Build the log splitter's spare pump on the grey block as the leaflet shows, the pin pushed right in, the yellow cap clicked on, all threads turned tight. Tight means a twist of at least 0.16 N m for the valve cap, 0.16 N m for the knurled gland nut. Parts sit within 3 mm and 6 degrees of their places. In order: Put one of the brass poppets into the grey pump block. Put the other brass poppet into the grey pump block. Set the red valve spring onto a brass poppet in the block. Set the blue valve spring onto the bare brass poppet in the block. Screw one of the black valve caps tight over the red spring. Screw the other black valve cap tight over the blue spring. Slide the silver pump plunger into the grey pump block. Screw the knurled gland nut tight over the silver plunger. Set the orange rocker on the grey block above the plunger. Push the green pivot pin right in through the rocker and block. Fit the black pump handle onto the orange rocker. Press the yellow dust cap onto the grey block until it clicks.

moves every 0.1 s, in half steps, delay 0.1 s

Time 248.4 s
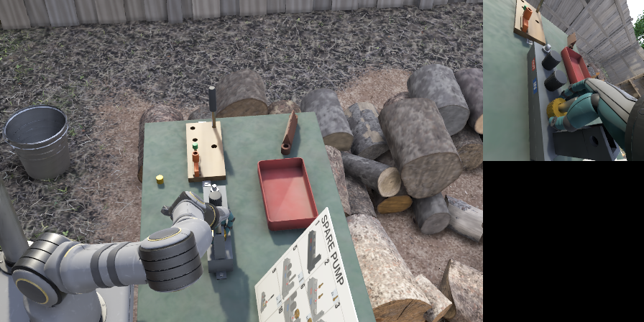C543 R485782487500600500564500577032t513517605i520561605m506561605e471693399

R501500498500584500500t501512497i499494499m499494498
R501500498500612500500e526534567
R501498498498622499500
R501498498498626499500t501514497e520540597
R501498498498626499500
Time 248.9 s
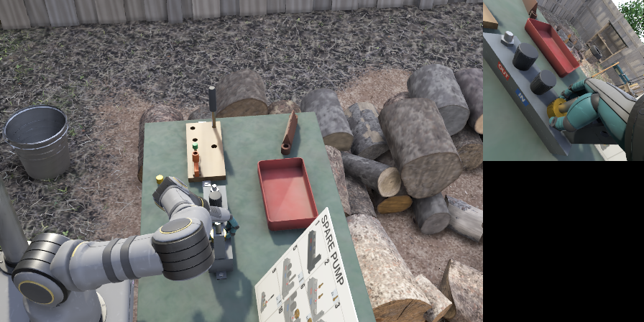C543 R485782488499600500597501522032t513517604i520561605m505561605e475698409

R501498498498626499500t502516497i499493499m500493498e507550596
R499498497496620498500t502518496m500492498
R499498497496586498500t502519495i499492498
hold
Rt502512498i499495499m500494499
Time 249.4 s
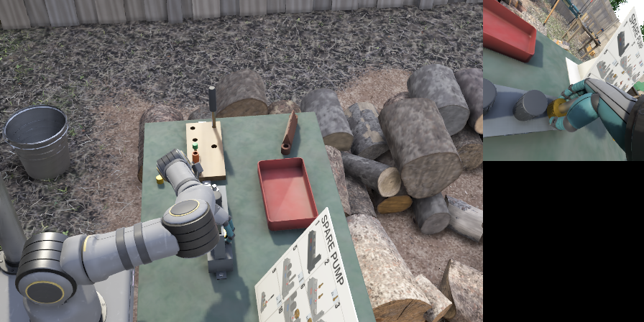C543 R485782488500600500586500449031t512517604i520561605m505561605e477707427

R500498496500504500500m500494498
hold
hold
R501500498500496500500t500506499i500497499m500497499
R501500498500486500500t499500500i501500500m500500501
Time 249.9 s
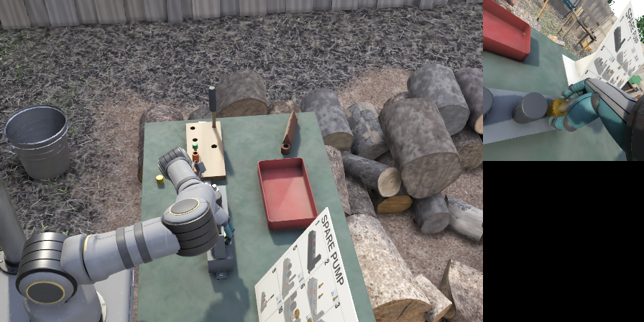C543 R485782488500600500582500443032t514517605i520561605m505561605e476707429

R501500498502452501500t500499500i500501500m500501500e502486468
R501500498502416501500t500499500i500502500m500502500
R501498498502386501500t500499500
R501498498502374501500e494454402
R499498497502370501500
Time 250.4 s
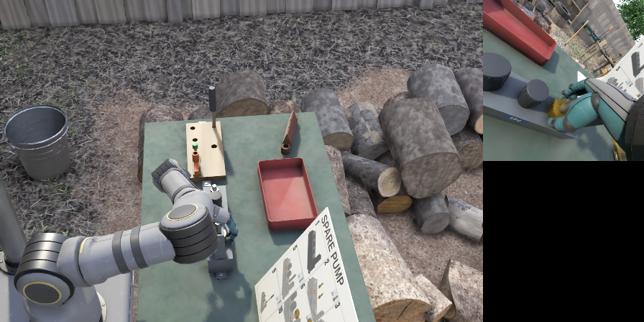C543 R485782488500600500599500487036t514515605i520563605m505563605e477703421

R499498497502370501500e482466393
R499498497503368499500
R501498498503376499500e472466421
R501496498504410500500t499500500
hold
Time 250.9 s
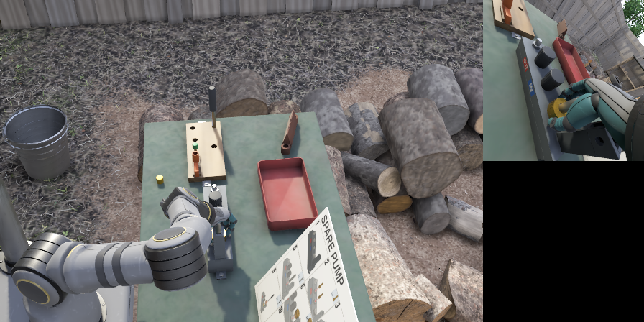C543 R485783487500600499571501571037t514514605i520564605m505564605e473695402

hold
hold
R503500499500500500500t500501500
hold
Rt500506500i500495500m500495500
hold
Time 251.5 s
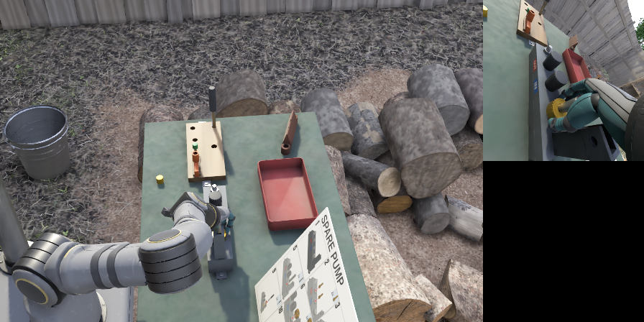C543 R485782487500600500561500580035t513515605i520563605m505563605e471693399

R500500500500504500500t500501500i500495500m500495500
Rt500505499i499499500m500498499
R501500498500508500500t501513497i499496499m500495498
R499500497500512500500t501521495i499493498m500492497
R501500498500534500500i499492498m500491497
R501500498499568502500t502520495i499490498m499490497e517526531
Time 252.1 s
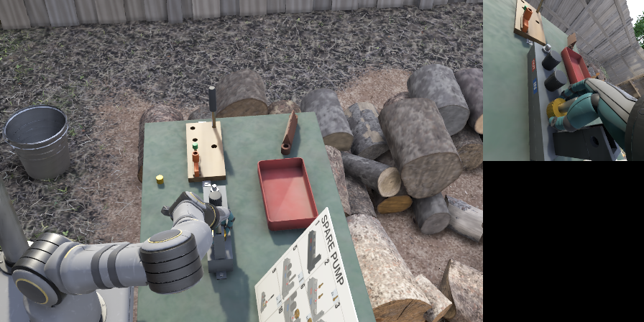C543 R485782487500600500564500577031t513517604i520561605m506561605e471693399

R501500498497600501500
R501500498498618499500i499491498e526540583
R501500498498626499500m500490497
R501500498499626497500e517544598
R499498497498626499500
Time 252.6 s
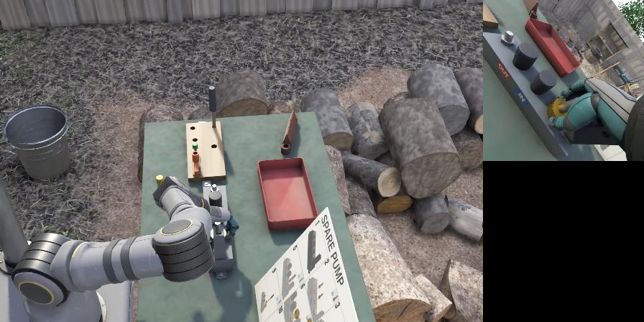C543 R485782488499600500597501522031t513517605i520560605m505561605e476699411

R499500497496626498500
R499500497496606498500
R499498497498566499500
R499498497
R499498497500508500500
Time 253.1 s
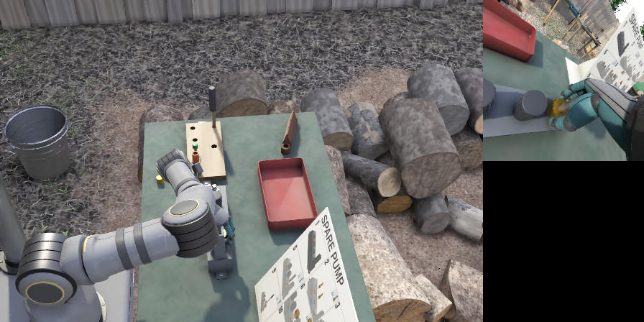C543 R485782488500600500586500449031t513517605i520560605m505561605e476707428

hold
hold
R500500500500496500500t501515497i499493499m500493498
R502500501500486500500t500505499i500498499m500497499
R502500501502452501500t500499500i500501500m500501500
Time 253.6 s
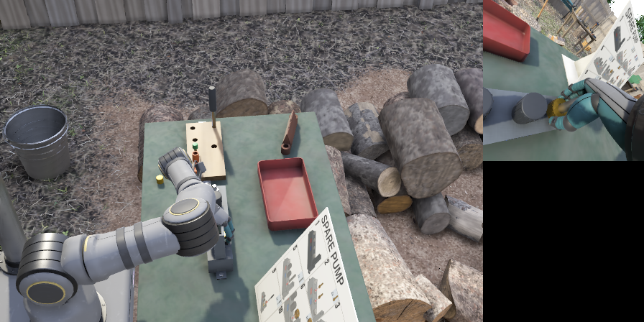C543 R485782488500600500582500442031t513517605i521560605m506561605e476707429

R503500499502414501500t500498500i500501500m500501500
R501500498502386501500t500498500i500502500m500502500
R501498498502372501500e493452404
R499498497502370501500i500501500
R499498497502368501500e482466393
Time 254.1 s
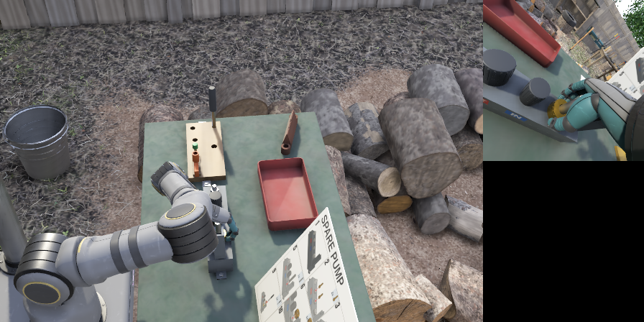C543 R485783488500600500600500496036t514514605i521563605m505563605e476700418

R499498497503368499500
R501498498503374499500e472466421
R501496498503410499500
hold
R503496499502482501500
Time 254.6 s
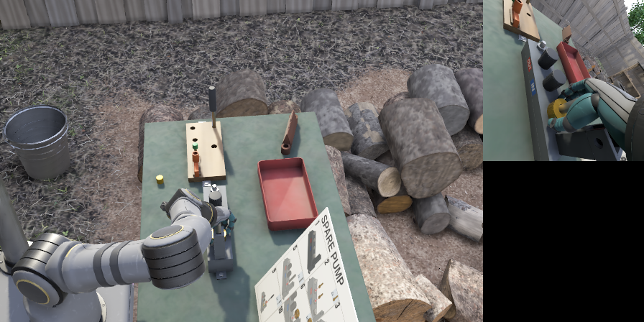C543 R485783488500600499567500575037t513514605i521563605m505564605e472693401

hold
hold
hold
R501500498500502500500t499506500i499495500m500495500
Rt499501500
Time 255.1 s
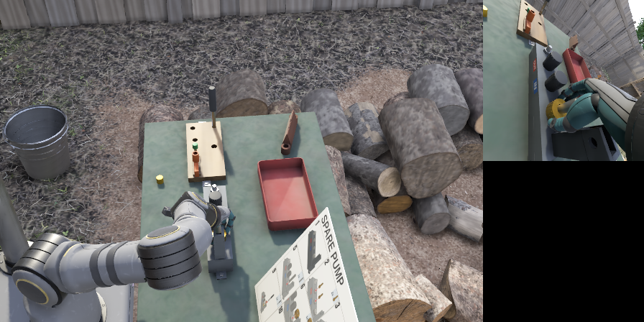C543 R485782488500600500560500580037t513514605i521563605m505564605e471692400

R500500500500504500500m500495500
R500500500500506500500t500505499i500499500m500498499
R501500498500510500500t501514497i499496499m500495498
R499500497500520500500t502522495i499492498m500492497
R501500498500550500500t502522495i499491498m499491497e515524517
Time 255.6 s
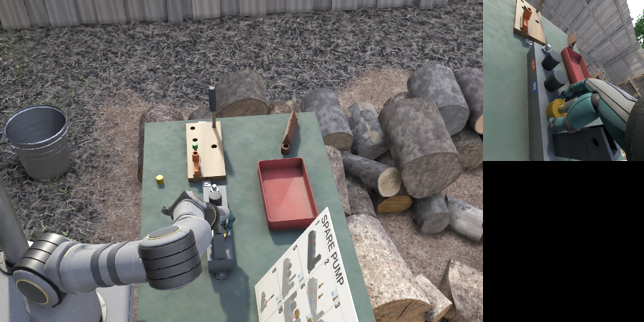C543 R485782488500600500564500577032t513516604i520560605m506560605e471692400

R500500500500586500500i499490498m499490497
R500500500498612499500e528536568
R500500500498622499500
R501500498498626499500e519542599
R501500498498626499500
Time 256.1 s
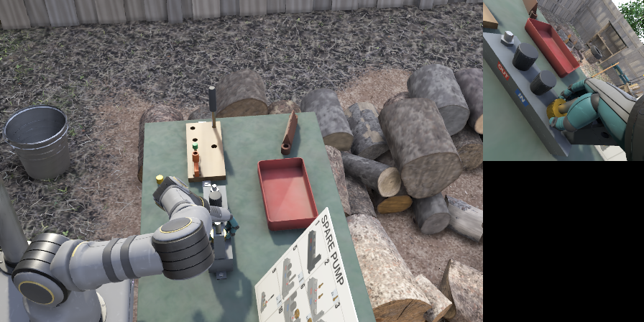C543 R485782488500600500597500523030t512517604i520559605m505560605e475698409

R500500500498628499500
R498500499498620499500e500546587
R498500499498588499500t505521495
hold
Rt509521495
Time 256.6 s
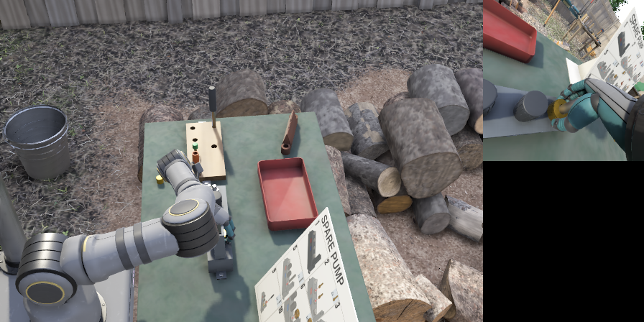C543 R485782488500600501584500446030t508518604i521559605m505561605e476706427

hold
Rt511520495i497490497m500489496
hold
R501498498500500500500t506510498i499495499m500494498
R502498501500496500500t499500500i501500500m499500500
R502498501500476500500t499499500i501501500m499501500
R502500501500442500500t500499500i500501500m500502500e503478462
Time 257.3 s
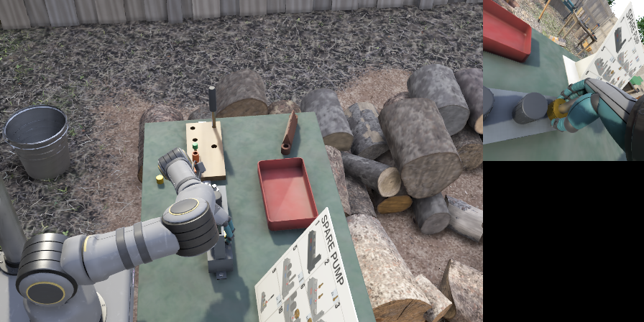C543 R485782488500600500583500444031t508517604i521560605m505561605e476707429

R500500500502410501500t501499500i500502500m500502500
R501500498502392501500t500498500i500502500m500502500e500466424
R499498497500406500500i500502500
R500498496500440500500
R501498498500472500500
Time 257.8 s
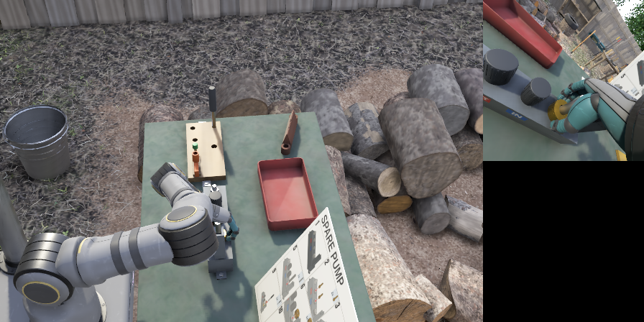C543 R485783488500600500600500496038t508514604i522563605m505564606e476701418

Rt501500500m500499500
Rt503501500i499500500
hold
Rt504503500i499497500m501497500
Rt503501500i499495500m501495500
R501498498500502500500i499495500m500494500
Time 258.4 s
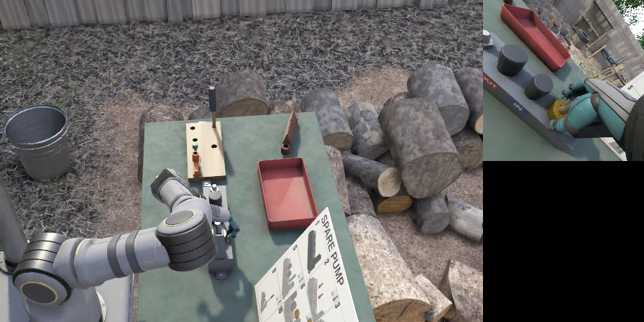C543 R485782488500600500600500509036t510514604i521563605m505563606e476700415

R501498498500504500500i500495500m500499500
R500498500500506500500t502509499i500497499m500497498
R498500499500510500500t502518497i499494498m500493497
R498500499500518500500
R501498498500546500500i499493499m500492498e503520534
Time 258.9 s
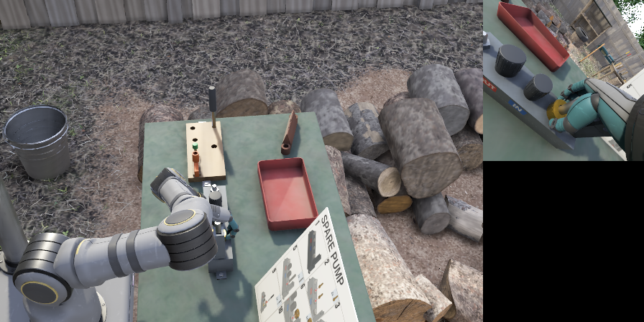C543 R485782488500600500600500506032t511515604i520559605m505560605e476700416

R501498498500574500500t503518496i499492498m500491497
R501498498500596500500t505520495i498491498m499489497
R500498500498600499500t507522494i498490497m499489496e500540567
R498498499498574499500t511522495i498491498m499488496
Rt513521495
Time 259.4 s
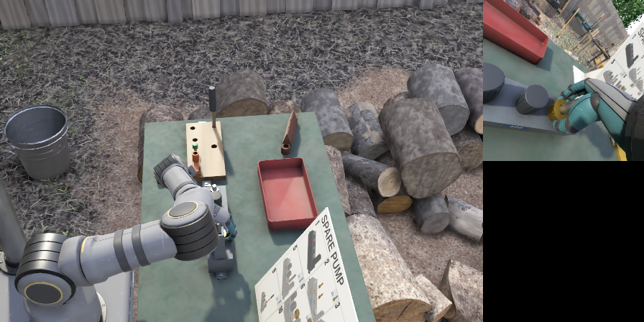C543 R485782488500600500591500458030t504517603i520558605m506560605e477705426

Rt515521495
hold
hold
Rt510516497i498493498m498489497
R499494497t503505499i499498499m499496499
R499478497t499500500i500501500m500501500e496478500
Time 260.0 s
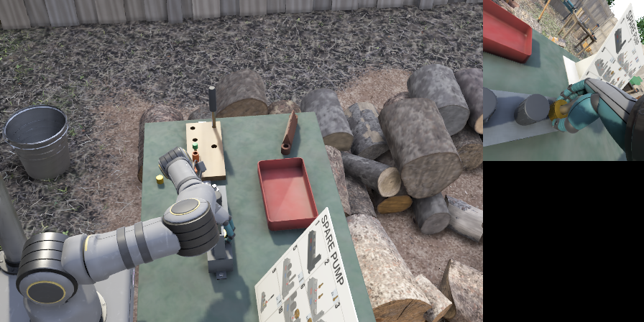C543 R485782488501600500582499443030t507518604i521558605m506562606e476708429

R500460496t499499500i500501500e491460501
R499442497t500499500i500501500m500501500e489450495
R501436498t500498500i500502500m500502500
R505432498t503498500i500503500m500501500
R512434497500496500500t504499500i499503500e487454484
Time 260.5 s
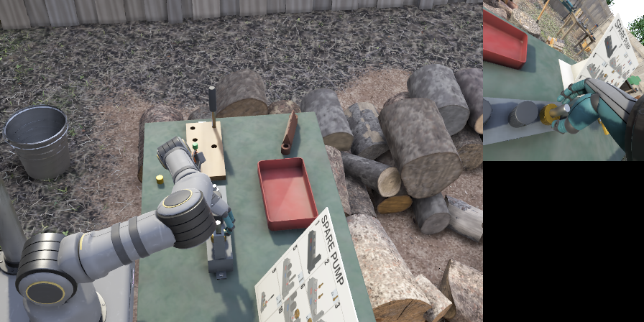C543 R485773488500600500582500443035t506515604i521561605m506564606e475701428

R530446495500488500500t505500500m499500499e484450480
R545462497500480500500
R540478497500482500500t503500501m499500500
hold
hold
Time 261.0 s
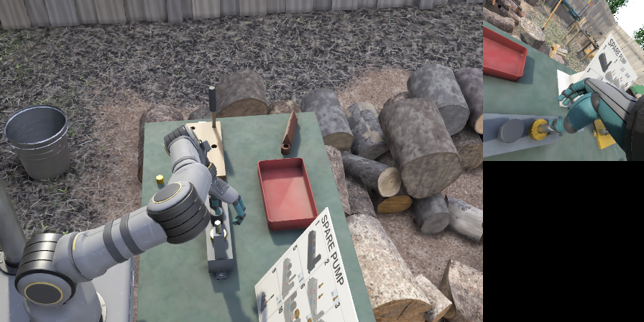C543 R491764488500600500587499451037t512514604i520563605m505564605e473693425

hold
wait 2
B497504500
B492512500
B486521500
B480529500
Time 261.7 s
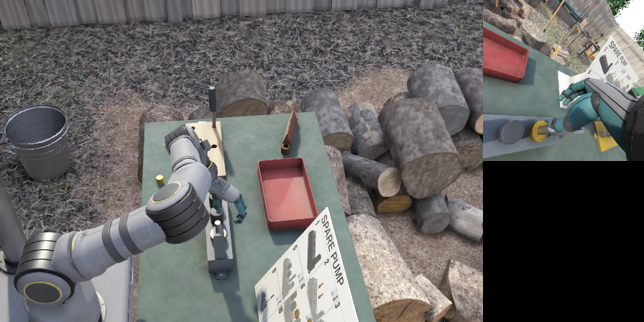C543 R491764489500600500587500451037t513515605i520563605m505564606e471692426

B474536500
B470542501
B466548501
B463553501
B461556500
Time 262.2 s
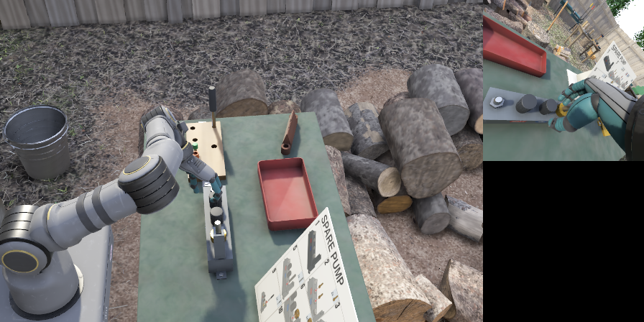C543 R475764508500600500587500452037t513515605i520563605m505564606e456692444

B460557500
B459558501
B460557501
B461555501
B464551500
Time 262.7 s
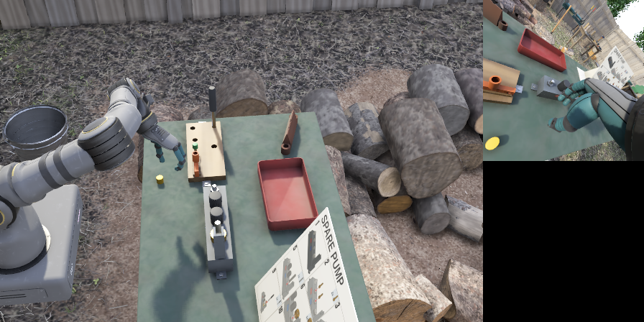C543 R451764536501600500588499452037t513515605i520563605m505564606e432692472

B467547500
B472541500
B476534501
B482526501
B487518500
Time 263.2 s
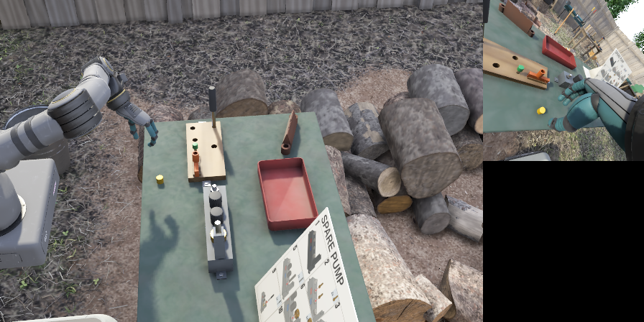C543 R433764558501600500588499452037t513515605i520563605m505564606e414692494

B494509500
hold
hold
hold
hold
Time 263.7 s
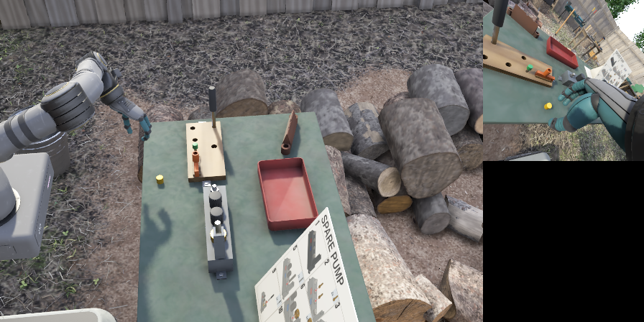C543 R429764562501600500588499452037t513515605i520563605m505564606e410692498

hold
hold
R524500495500490500500
R551500493500480500500
R586504491502466501500
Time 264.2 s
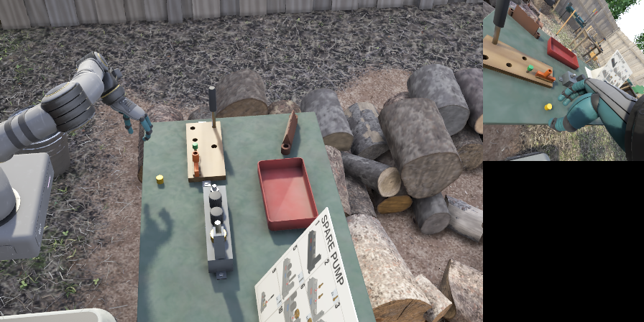C543 R431764562500600500589499454037t513515605i520563605m505564606e410692498

R610508493502454501500
R628518492502446501500e512520453
R632526491502442501500e513532454
R628538492503444499500e516542459
R612548492503448499500
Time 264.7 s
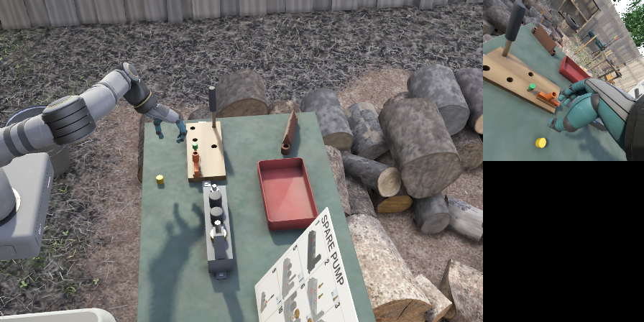C543 R454768561499600500599501486037t513515605i520563605m505564606e412695490

R581552493501460498500
R548550494501476498500
R520534498501488498500
R507518499
hold
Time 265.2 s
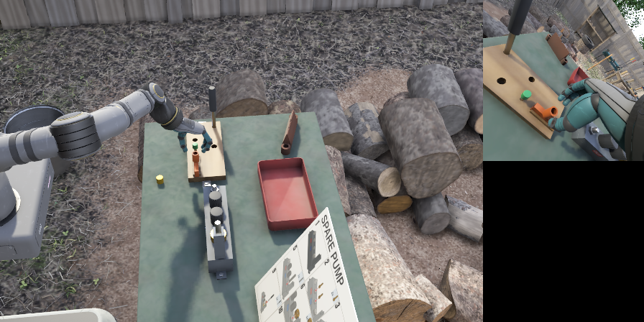C543 R467777560500600500600500508037t513515605i520563605m505564606e414702487

hold
hold
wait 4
R500512500t500506500i500496501m500494500
R501526498
R501536498t500506500i500495500m500494500
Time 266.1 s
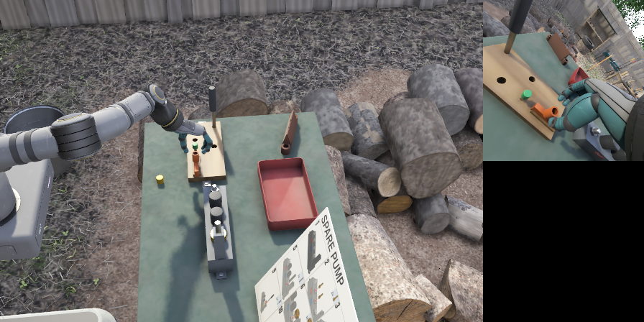C543 R467778560500600500600500509032t513517605i520562606m505561606e414703487

R503534499t500505500i500493500m500494500
R501524498t500505500i500493500m500494500
Rt500505500i500494500m500494500
Rt500505500i500493500m500494500
R500500500t500506500i500493500m500494500
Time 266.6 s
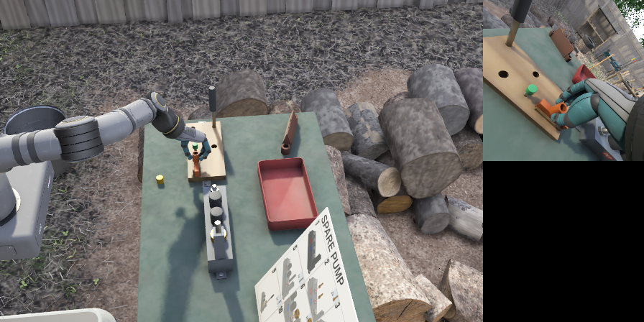C543 R467784560500600500600500509016t513524605i520553606m505552606e415706488

Rt500502499i500497499m500498499
Rt501507498i499497498m500498498
Rt501511497i499496498m500497498
Rt501514496i499494498m500495498
hold
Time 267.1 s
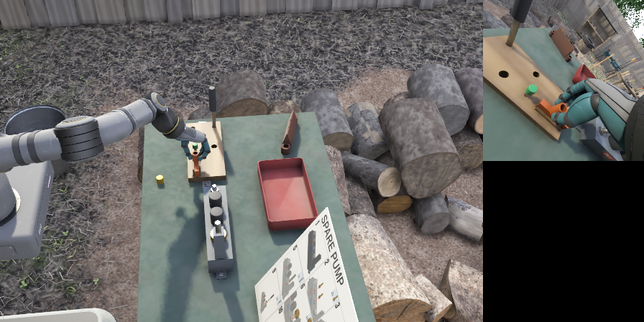C543 R467784560500600500600500509013t513525605i520551606m505550605e415706488

Ri498493498m500494498
hold
Rt502510497m500495498
R501492498t502508498i499494498m500496498
R501482498
R508466491e497490486
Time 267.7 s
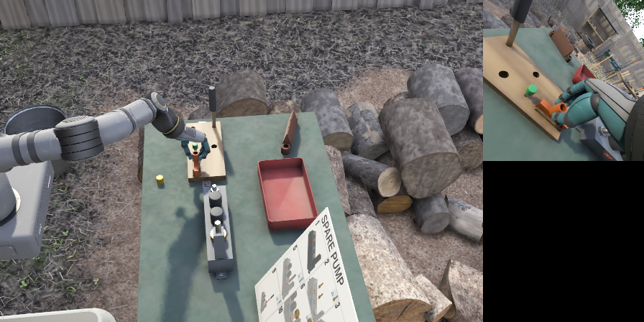C543 R467784560500600500600500509012t513526605i520551606m506550605e415706488

R518452477t501509497
R537442455
R554436434t501511497
R567434415t501512497i499493498m499496498
R570434404t502513497i498493498m499495498
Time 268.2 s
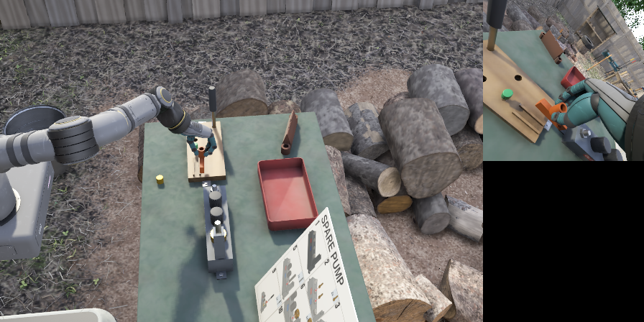C543 R474774553500600500600500509012t513526605i521550606m506550605e414702483

R567438394e480482435
R561442389
R550446382t501512496
R541446378503500499500
R528450373
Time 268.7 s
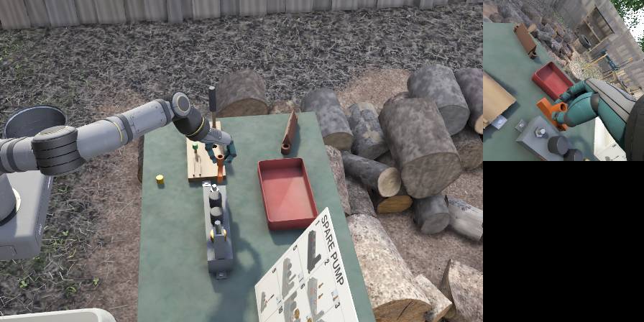C543 R487762531500600500600500509012t514526605i520551606m505550605e410698471

R517452370e458486425
R505458367e454488426
R494462367e447490425
R485468367e442490427
R477478371
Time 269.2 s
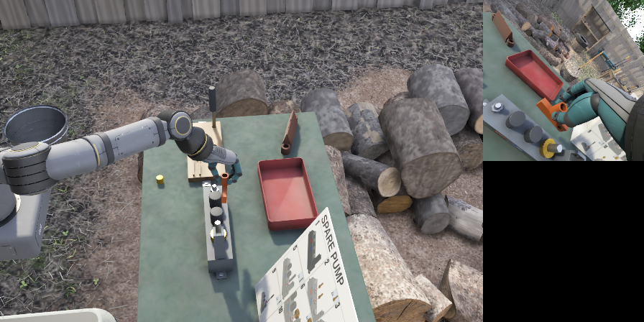C543 R489753504500600501600500509012t514527605i520551606m505550605e401695455

R477494390t500511497i499491497
R481514422
R488520456
R493518480
hold
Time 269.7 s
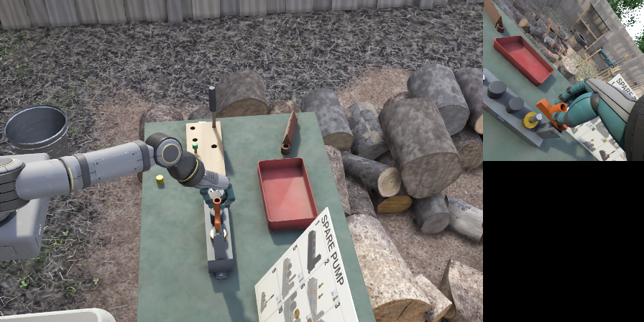C543 R485753486500600501600500509012t513526605i521550606m505550605e391694444

hold
R500498500
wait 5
R501500498498496499500
R501500498495490496500
R502500496495486496500
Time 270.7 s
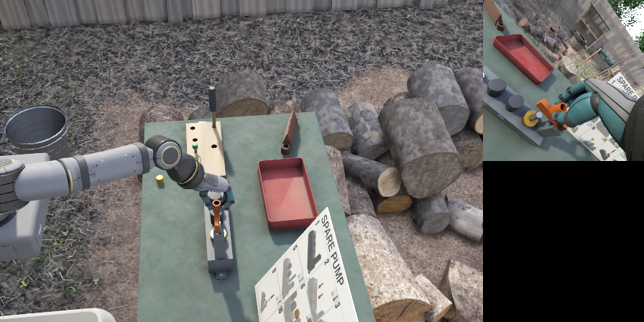C543 R485754485500600500600500509011t513526605i521550606m505550605e391695444

R499500497
R500502500
R500504500
R502504501
hold
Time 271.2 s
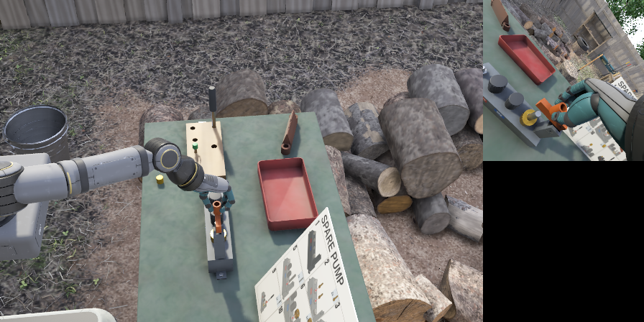C543 R485755485502600498599499515011t513526605i521550606m505550605e390695443

R502500501
hold
R500500500
R496500498
hold
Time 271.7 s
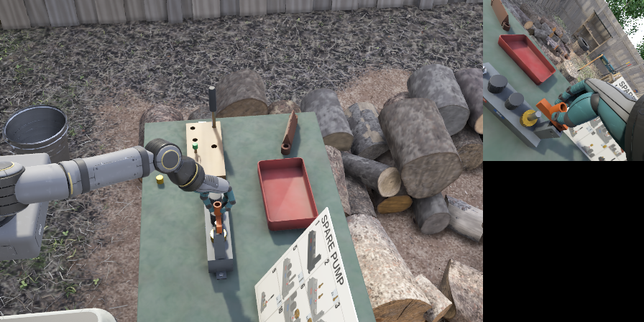C543 R485755485502600498599499515011t513526605i521550606m505550605e390696443

R496500498
hold
R500500500
R502500501
R502504501
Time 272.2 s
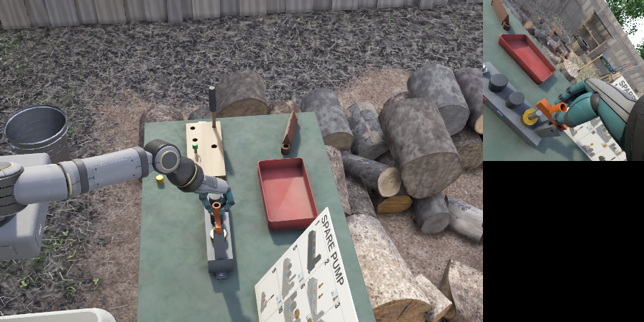C543 R485756484502600498599499515011t513526605i521550606m505550605e390695443

R502506501
R500510500
R500512500
R500512500
R500512500
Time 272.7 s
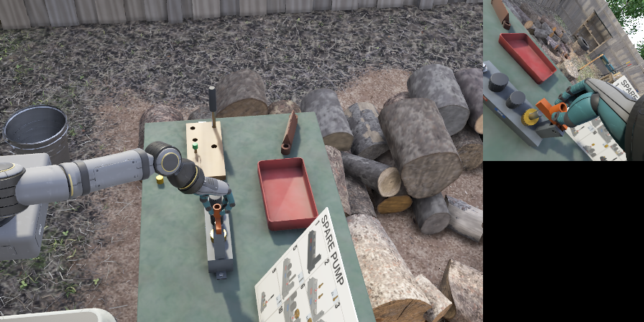C543 R485757485502600498599499515011t513526605i521550606m505550605e391696443

R500512500
R500512500
R500512500
R499508497
R500504496
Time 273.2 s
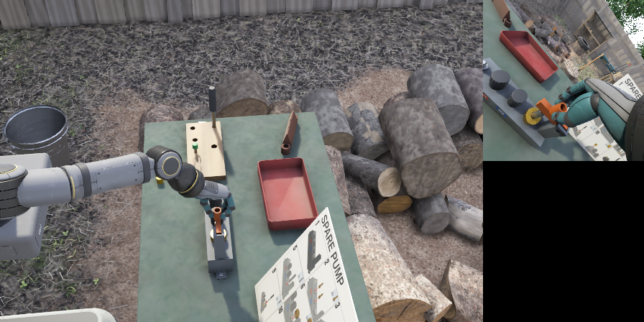C543 R485760485502600498599499515011t513526605i521550606m505550605e391697443

R501500494
R501498494
R501498494i497491497m501496499
hold
hold
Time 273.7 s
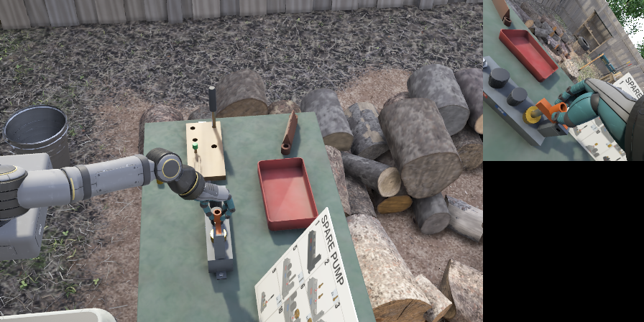C543 R485761484502600498599499515012t513526605i521550606m505550605e391697442

R500500496
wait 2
Rt500506498i499495498m500498499
Rt499500500i500499500m500501500
Rt500499500i500501500
Rt500499500i500502500m500502500
R501498498t500498500i500502500m500502500
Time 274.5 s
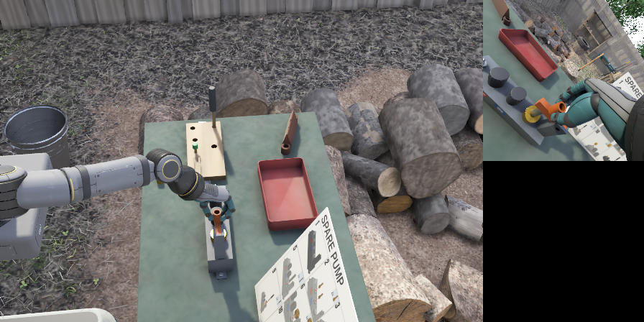C543 R485761483502600498599498515015t513524605i520553606m506550606e391697442

Rt500497500i500502500m500503500
Rt500493500i500508500m500509500
Ri500507499
Rt500497499
hold
